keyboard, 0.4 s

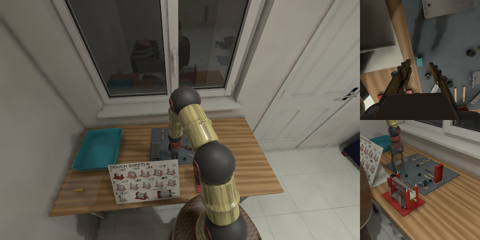R -27 1008 523, 0 100 0, 8 0 100, 54. Base. Camera 1088, 0 74 67, 100 0 0

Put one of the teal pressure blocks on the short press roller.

> d1 f4
